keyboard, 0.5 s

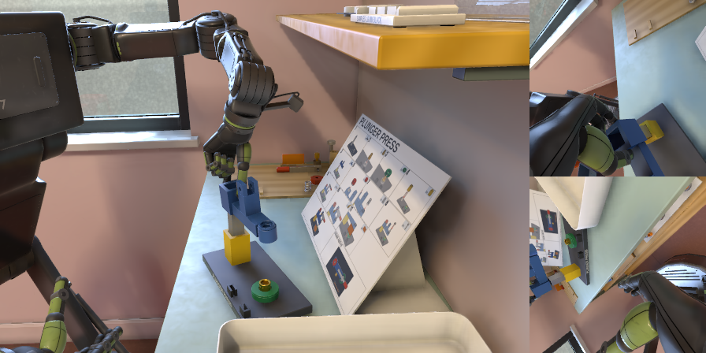R -270 402 497, 6 -17 98, 44 89 13, 96, tips 15 -12 123, 21 106 124, 4 106 125, -13 107 122, -28 104 102. L -71 327 759, -5 96 -28, 48 -22 -85, 24, tips 17 -20 124, 15 -73 125, 6 -45 62, -10 -43 56, -22 -42 51. Base. Camera 504, -1 37 93, 100 3 0

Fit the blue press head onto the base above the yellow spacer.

L> a1 f8 s1 e1 j1 x15
